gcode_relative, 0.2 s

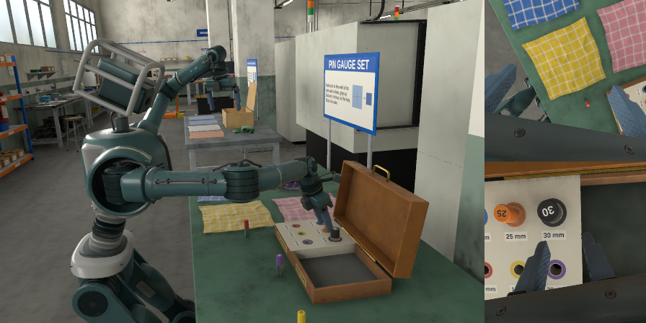R 634 -122 120, 35 7 -93, 18 -98 -1, 38. L 381 325 454, 12 17 -98, 82 -57 0, 110. Base. Camera 225 -1194 634, 14 96 -26, 99 -15 -5

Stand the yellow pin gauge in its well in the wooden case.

T1 G91 G1 X-21.1 Y-39.5 Z2.5 A0.2 B1.0 C-2.1 S38.4
